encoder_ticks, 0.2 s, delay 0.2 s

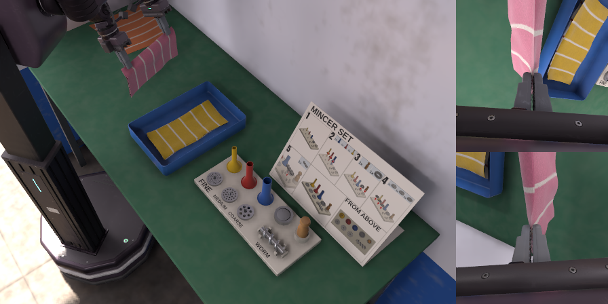R joints 104 24 -138 92 -72 8 -9, 458 -276 201, -13 -38 -92, 29 87 -40, 2. L joints 67 -5 -96 95 -64 -19 163, 252 -208 199, -12 -37 -92, -29 -87 39, 2. Torso joints 912. Base. Camera -783 -886 1267, 57 17 -80, 28 -96 -1
3232,2322,482,3100,1233,2143,1950,2,2805,1991,955,3124,1323,1834,3906,2,912,0,0,2048

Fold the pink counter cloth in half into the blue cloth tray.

3242,2327,461,3134,1243,2105,1911,0,2731,1948,991,3080,1316,1751,3930,0,914,0,0,2048
